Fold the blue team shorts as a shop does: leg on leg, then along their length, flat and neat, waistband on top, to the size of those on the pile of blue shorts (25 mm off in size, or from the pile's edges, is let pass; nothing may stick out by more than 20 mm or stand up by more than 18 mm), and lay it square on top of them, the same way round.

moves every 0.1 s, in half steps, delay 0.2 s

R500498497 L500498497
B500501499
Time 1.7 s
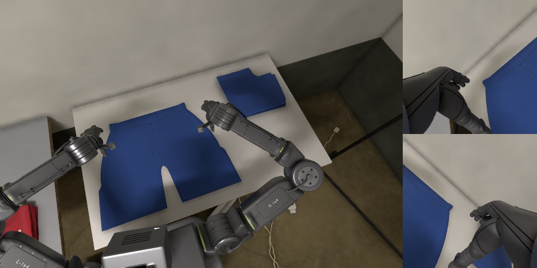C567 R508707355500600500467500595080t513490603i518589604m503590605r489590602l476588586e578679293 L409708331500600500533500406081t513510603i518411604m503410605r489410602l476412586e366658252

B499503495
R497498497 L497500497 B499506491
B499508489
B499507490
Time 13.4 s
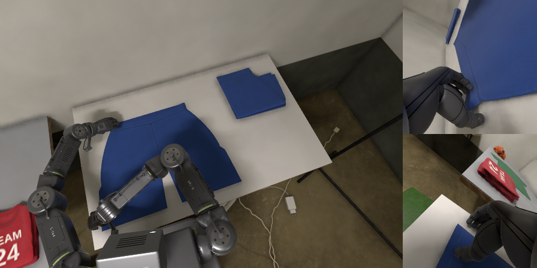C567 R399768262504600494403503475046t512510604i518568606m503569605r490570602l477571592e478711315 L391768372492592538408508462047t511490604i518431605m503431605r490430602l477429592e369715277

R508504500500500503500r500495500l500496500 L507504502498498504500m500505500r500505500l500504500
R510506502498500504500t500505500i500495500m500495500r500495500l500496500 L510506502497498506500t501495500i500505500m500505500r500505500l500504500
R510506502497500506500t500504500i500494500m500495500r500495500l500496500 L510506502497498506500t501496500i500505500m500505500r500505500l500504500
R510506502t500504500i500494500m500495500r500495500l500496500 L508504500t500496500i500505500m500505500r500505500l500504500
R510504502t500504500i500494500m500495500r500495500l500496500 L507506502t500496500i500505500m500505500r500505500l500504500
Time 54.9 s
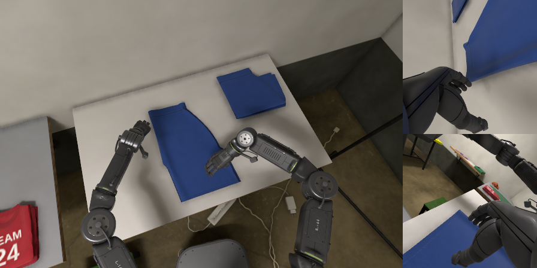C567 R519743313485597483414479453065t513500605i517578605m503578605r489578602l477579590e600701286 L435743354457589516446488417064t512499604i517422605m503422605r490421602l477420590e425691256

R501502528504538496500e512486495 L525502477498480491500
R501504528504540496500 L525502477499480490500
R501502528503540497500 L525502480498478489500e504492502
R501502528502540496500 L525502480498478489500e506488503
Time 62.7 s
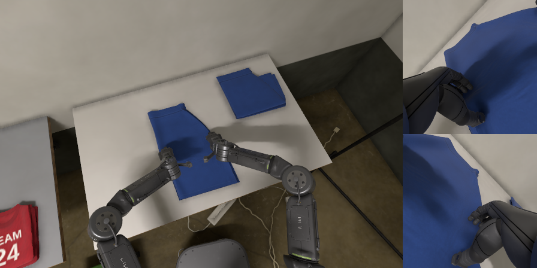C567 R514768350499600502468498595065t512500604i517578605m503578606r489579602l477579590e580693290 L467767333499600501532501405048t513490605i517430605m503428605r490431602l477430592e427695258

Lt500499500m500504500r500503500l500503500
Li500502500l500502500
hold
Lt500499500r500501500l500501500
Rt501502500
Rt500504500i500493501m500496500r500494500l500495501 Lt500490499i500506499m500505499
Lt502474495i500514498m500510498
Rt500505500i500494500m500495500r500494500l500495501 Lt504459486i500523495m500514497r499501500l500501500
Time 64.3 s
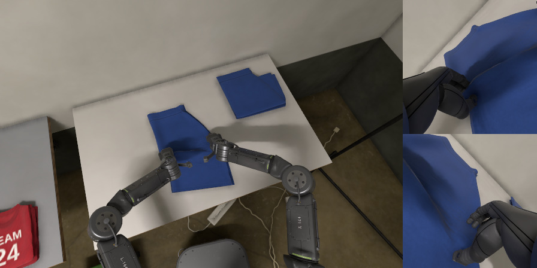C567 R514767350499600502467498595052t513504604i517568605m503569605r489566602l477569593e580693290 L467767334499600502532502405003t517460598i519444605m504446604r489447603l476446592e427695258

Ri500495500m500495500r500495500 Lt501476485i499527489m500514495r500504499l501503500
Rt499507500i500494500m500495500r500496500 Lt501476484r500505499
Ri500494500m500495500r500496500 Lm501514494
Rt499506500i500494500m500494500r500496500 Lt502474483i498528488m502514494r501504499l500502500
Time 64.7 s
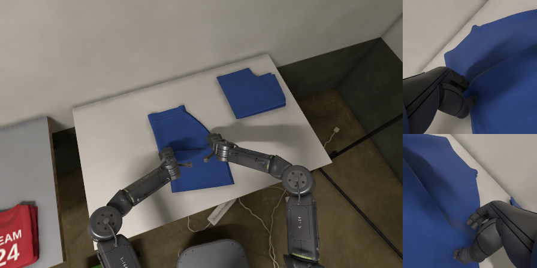C567 R514767350499600502467498595044t513507604i517564606m503565605r489560602l477576591e580693290 L467767334499600502532502405002t517460599i518445605m503448605r489449603l477450592e427695258

Rt500506501i500494500m500494500r500496500 Lr501504499
Rt500506500i500493499m500494499r500496500
Ri500493499m500494499r500496500 Lt501473482i498528487m500515493r500504499l500501500
Rt500506500i500493500m500494500r500496500 Li497529487r500504499l500501500
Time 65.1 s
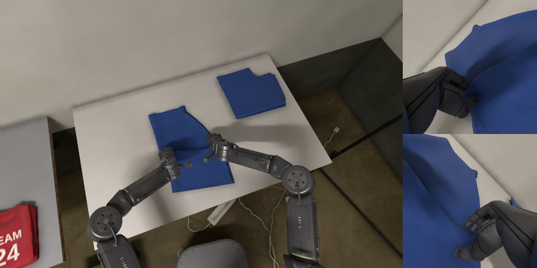C567 R514767350499600502467498595036t513511604i518559606m503560606r489555602l477576592e580693290 L467767334499600502532502405002t518461599i519445606m504449606r489452603l477453592e427695258

Rt499506500r500496500
Ri500494500m500495500r500495500 Lt501472481l500501500
R501506499t499506500i500492500m500494500r500495500 Lm501515493r500504499
Rt500507499i500492499r500495500 L500506497l500501500
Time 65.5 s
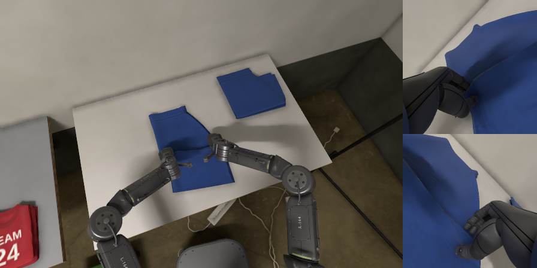C567 R514767350499600502467498595027t513513605i518553606m503554606r489551602l477576592e581693290 L467767334499600502532502405001t518461600i518446606m503449606r489453603l477454592e427695258

Rt500507500i500491499m500494500r500495500 Li498529486
Rt500507499i500491498m500494499r500495500
Rt500502500i500491498m500494499r500495500
Rm500493499r500495500
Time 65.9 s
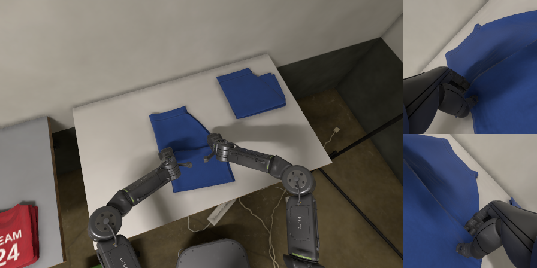C567 R514767350499600502467498595019t513516605i518547606m503549606r489545602l476575592e581693290 L467767334499600502532502405001t518461600i518446606m504449606r489453603l477455592e427695258

Lr501503499
R500506497m500494499
Rt501520496i498491496m501495497
Rt503537487i497482491m501491495l501498500
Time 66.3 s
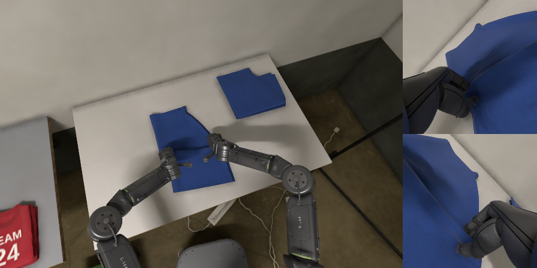C567 R514767350499600502467498595015t513515605i518541605m503544606r489539602l476575592e581693290 L467767334499600502532502405001t518461600i518446606m504449606r489454603l477455592e427695258

Rt506548475i496475485m502487492l501498501
Rl500498501
Rt506542476i496475484m502488493l500498501
Rt506542475m502487493l500499500
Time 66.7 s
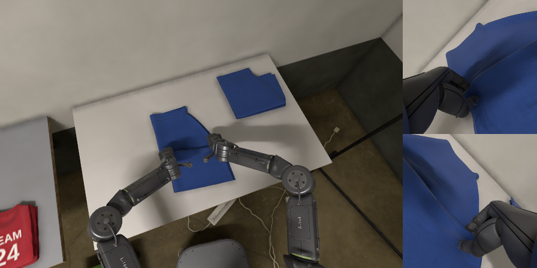C567 R514767349499600502467498594005t513523604i518540605m503541604r489539602l477574592e581693290 L467767333499600502532502405001t518461600i518446606m504449606r489454603l477455592e427695258

Rt506543475
R501506499m502486493
hold
Rt506543474m502485492
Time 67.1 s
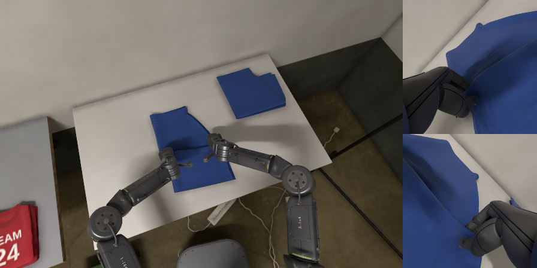C567 R514767350499600502467497594004t513524604i518540605m503540605r489539603l477571593e581693290 L467767334499600502532502405001t518461600i518446606m504449606r489454603l477455592e427695258

hold
Rt506544474
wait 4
L497508497
R501506499
hold
hold
hold
L500506497
hold
hold
hold
L497508497
hold
hold
hold
L500506497
hold
hold
R501504499 L497504497
R501502499 L497502497
R501496499 L499496499
R501490499 L500488497
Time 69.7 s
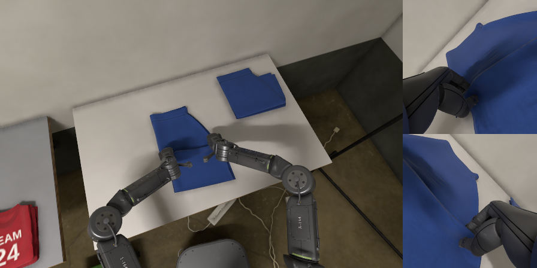C567 R514767350499600502467498594003t513524604i518540605m503540606r489539603l476572593e581693290 L467767334499600502532502405001t518461600i517446606m504449606r489454603l477455592e427695258

R503480500 L500480497
R501470499 L500472497
R501464499 L499466499503500500500
R501462499 L499462499
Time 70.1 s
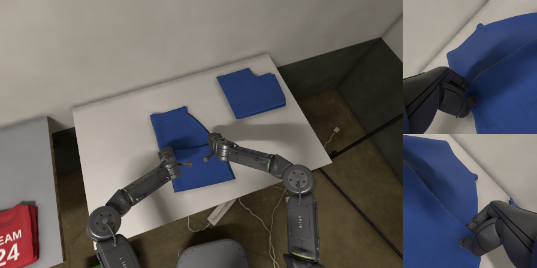C567 R514765350499600502467498595003t513525604i518541605m503540606r489539603l476572593e581692290 L467765334499600501532501405001t518461600i517446606m505450606r489454603l477455592e427694257

R500460500 L499460499
R500460500 L501458499500498500500
R500462500501500501500e500480497 L501460499e503478497
R500460500 L499460499501498501500e503476497
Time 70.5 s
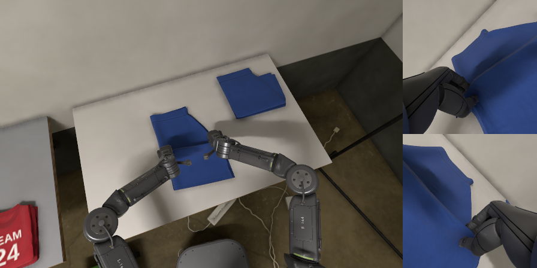C567 R514759350499600502467498595003t513525604i518541605m503541606r489539603l476572593e582689289 L466759334499600502532503405000t518461600i517446606m505450606r489455603l477455592e426691256

R500460497 L499460499
R501460499 L499460499
R500460500 L500460500501500499500
R500462500501500499500 L500460500
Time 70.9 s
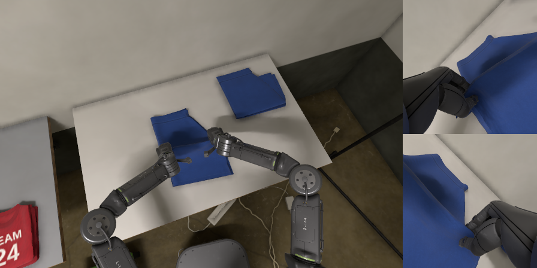C567 R514751351499600503467497594003t513525604i518541605m503541606r489539603l476572593e583684288 L466751334499600503533503406000t518461600i517446606m505450606r489455603l477455592e426686255

R500460500 L499460499
R501462499 L500460497501500501500
R501462499501500501500 L500462497
R501464499 L501464499
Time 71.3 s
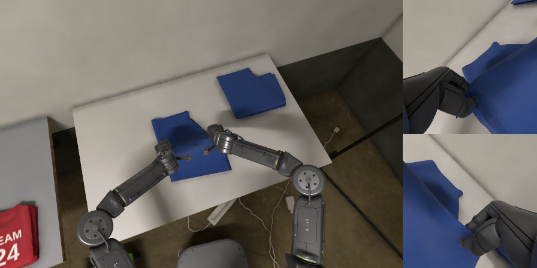C567 R513745351499600503467496594003t513525604i518541605m503541606r489539603l476572593e584682287 L466745334499600503533503406000t518461600i517446606m505450606r489455603l477455592e425684254

R501470499 L501470499
R500478500 L499476499
R500484500e493490498 L499484499
R500488497 L499488499501498499500
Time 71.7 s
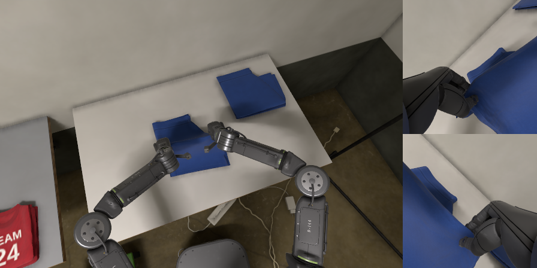C567 R514739351498600504467496594003t513525604i518541605m503541606r489539603l476572593e585680287 L466739334498600504533504406000t518461600i517446606m505450606r489455603l477455592e425681253

hold
hold
R501498499 L500498497501500501500
hold
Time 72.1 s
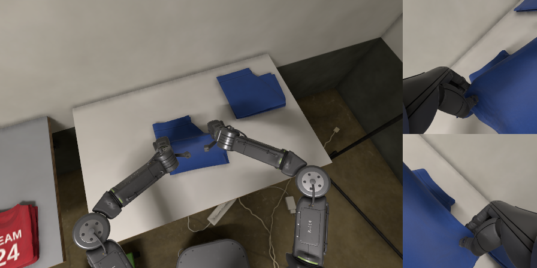C567 R513737351498600504467496594003t513525604i518541605m503541606r489539603l476572593e584678286 L466737334499600504533504406000t518461600i517446606m505450606r489455603l477455592e425681253

hold
hold
hold
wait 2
R500496497 L501496499
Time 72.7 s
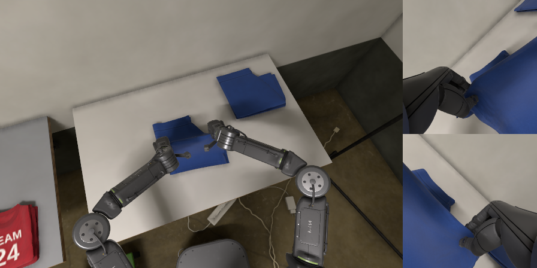C567 R513737351498600504467496594003t513525604i518541605m503541606r489539603l476572593e584678286 L466737334498600505533505406000t518461600i517446606m505450606r489455603l477455592e425681253

R500492497503500500500 L501492499
R500490497 L501488499e506492500
R501486499503500500500 L500486497503500500500
R501484499503500500500 L500484497
R501480499 L501480499504500502500
R500478500504500502500 L500478500504500502500
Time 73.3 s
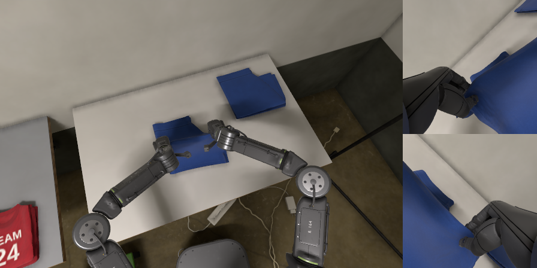C567 R513736351498600505467494594003t513525604i518541605m503541606r489539603l476572593e584677286 L466735335498600505533505406000t518461600i517446606m505450606r489455603l477455592e425679253

R500474500504500502500 L500474500504500502500
R500472500504500502500 L500472500504500502500
R500468500504500502500 L501468499507500502500
R500466500507500502500 L501466499507500502500
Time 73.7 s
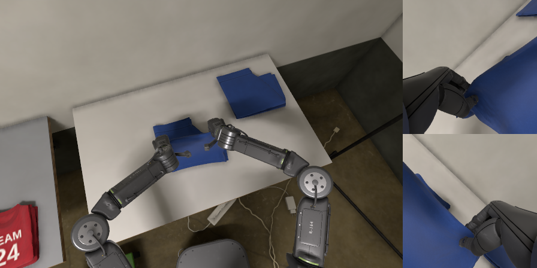C567 R513732352497600507467492594003t513525604i518541605m503541606r489539603l476572593e585676285 L466732335498600507533508406000t518461600i517446606m505450606r489455603l477455592e425678252

R500462500507500502500 L500462500507500502500
R500460500507500502500 L500460500507500502500
R500458503508500503500 L501458501508500503500e506480495
R500458503510500502500 L501456501508500503500
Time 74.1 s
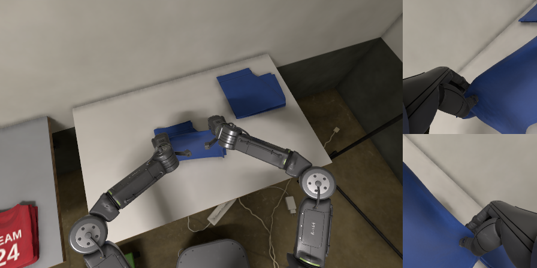C567 R513726353497599511468489594003t513525604i518541605m503541606r489539603l476572593e586674285 L466726335496599511533511406000t518461600i517446606m505450606r489455603l477455592e425676251

R500456503511500503500e499482493 L500454503508500503500
R500454503511500503500 L500454503511500503500
R500456503511500503500 L500454503512500505500
R501456504511500503500 L500456503512500505500
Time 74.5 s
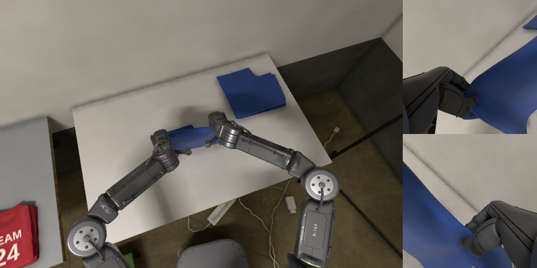C567 R513719354495599516468483593003t513525604i518541605m503541607r489540603l476572593e586672283 L466719336495599516532516407000t518461600i517446606m505450606r489455603l477455592e425672250

R501458504512500505500 L501458504514500504500
R501458504515500505500 L501458504515500505500
R500460506517500507500 L501460507515500505500
R501460507518500505500 L500460508517500507500i499530486
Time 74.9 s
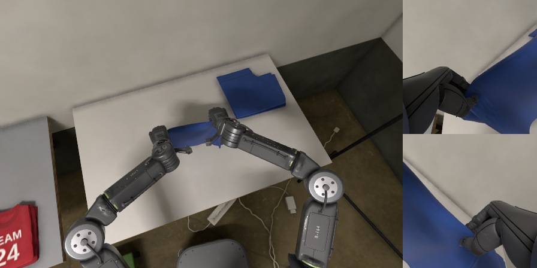C567 R513711355492597523468476592003t513525604i518541605m503541607r489540603l476572593e587669282 L466711338492597523531524408000t518461600i517446606m505450606r489455603l477455592e426670249

R501462510517500507500 L499462511518500505500
R499464511518500505500e500492497 L499464511518500505500r500502499e507488499
R498468515518500505500e497494497 L499466514518500505500
R498470518519500507500 L499468517519500507500m500515493
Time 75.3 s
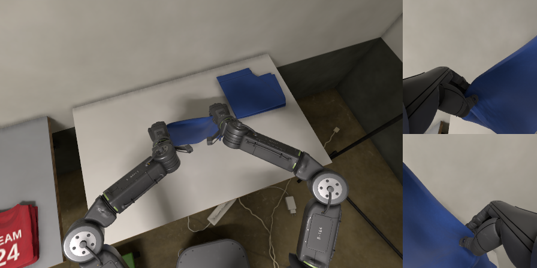C567 R513704357489594533469465589003t513525604i518541605m503541607r489540603l476572593e589668281 L466704340489594533530534411000t518461600i517446606m505450606r489455603l477455592e426668248

R498470521519500507500 L499472523521500508500l500501500
R497474524521500508500 L499474525522500507500
R499478528521500508500 L497478530522500507500t500471480
R497482532521500508500 L496480531521500505500
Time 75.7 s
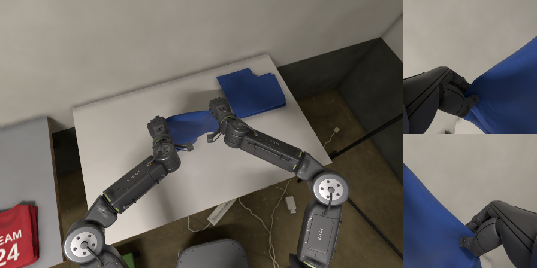C567 R512699361486589543471454584003t513526604i518541605m503541607r489540603l476572593e589667280 L465699344485589543529546416000t519461600i518446606m507450606r489456603l477455592e427667248

R495484537521500505500 L495484537521500505500
R495486539521500505500 L495486539522500507500
R495488539522500507500 L495488539522500507500
R497490541521500508500 L495490539519500507500e522512521
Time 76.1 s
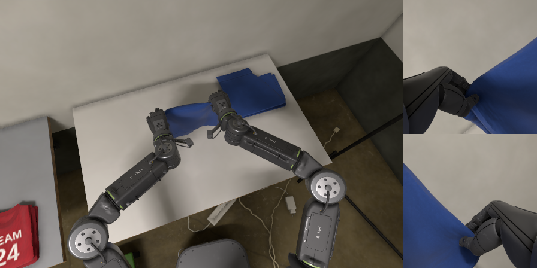C567 R511695368482582554473443578003t513526604i518541605m503541607r489540603l476572593e588670282 L464695350482582554527557422000t520461600i518446606m508450606r489456602l477456592e429668250

R495492539519500507500 L495492539519500507500
R497494538517500507500 L495492537518500505500
R495496534517500507500 L495494534517498504500
R494496532515500505500 L496496531515498505500
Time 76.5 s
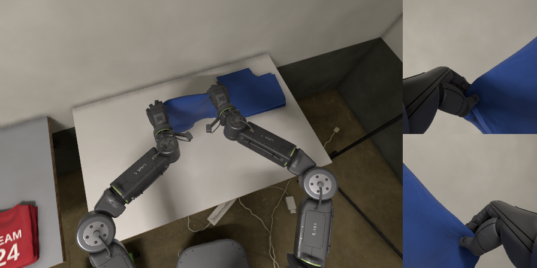C567 R510693376479574564476433570003t513526604i518541605m503541607r489540603l476572593e585674285 L463693359478574563524567430000t520461600i518446606m508450606r489456602l477456592e432670253

R496496528514500504500e475522512 L496496528512500505500
R496496525512500505500 L497498524512500505500
R498496521511500503500 L496496520511500503500
R499496517508500503500 L496498517510500502500
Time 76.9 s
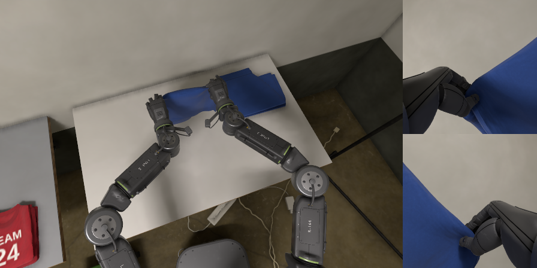C567 R509692383476567570478426564003t513526604i518541605m503542607r489540603l476572593e582679287 L462693365476568570522574436000t520461600i518446606m508450606r489456602l477456592e435674257

R499498514507500502500 L499496514507500502500
R498498510506500503500 L499496511507500502500
R500498506504500502500
R500498503 L499498501
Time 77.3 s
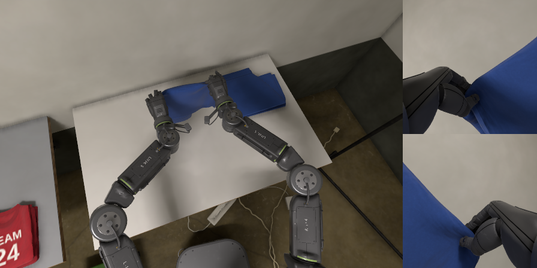C567 R508692387475563574479422559003t513526604i518541605m503541607r489540603l476572593e579683288 L462692370475563573520578440000t520461600i518446606m508450606r489456602l477456592e437676259

R500496500503500500500
hold
L500496497
hold
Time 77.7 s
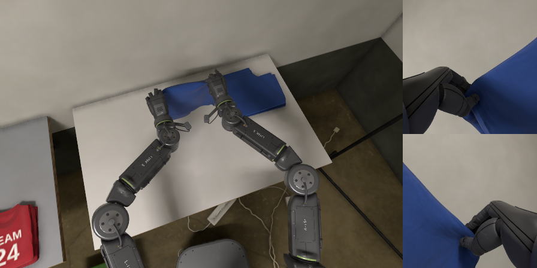C567 R508692388474562574479421558003t513526604i518541605m503541607r489540603l476572593e578683288 L461692371474562574520579441000t520461600i518446606m508450606r489456602l477456592e437677259

hold
hold
hold
hold
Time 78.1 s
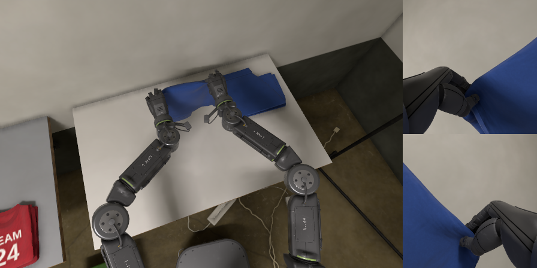C567 R508692388474561575479421558003t513526604i518541605m503541607r489540603l476572593e578683288 L462692371474562574520579441000t520461600i518446606m508450606r489456603l477456592e438677259

hold
hold
hold
hold
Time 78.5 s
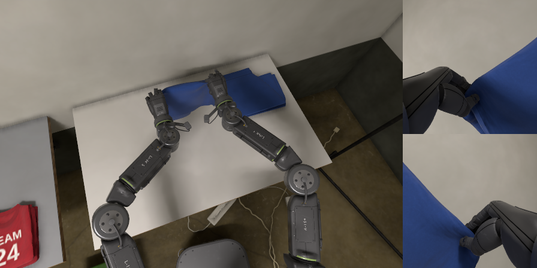C567 R508692388474561575479421558003t513526604i518541605m503541607r489540603l476572593e578683288 L461692371474562574520579442000t520461600i518446606m508450606r489456602l477456592e438677259

hold
hold
hold
hold
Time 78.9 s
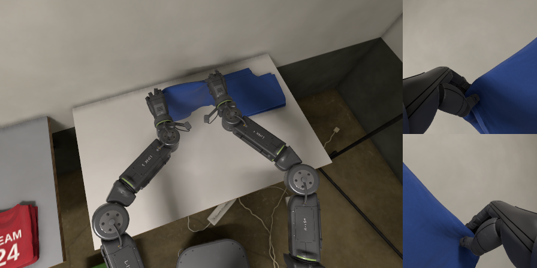C567 R508692388474561575479421558003t513526604i518541605m503541607r489540603l476572593e578683288 L462692371474562574520579441000t520461600i518446606m508450606r489456602l477456592e438677259

hold
hold
hold
hold
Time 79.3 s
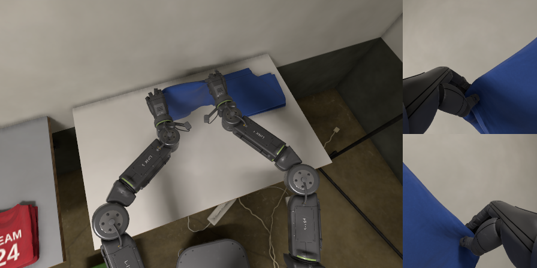C567 R508692388474561575479421558003t513526604i518541605m503541607r489540603l476572593e578683288 L461692371474562574520579441000t520461600i518446606m508450606r489456602l477456592e438677259

hold
hold
hold
hold
hold
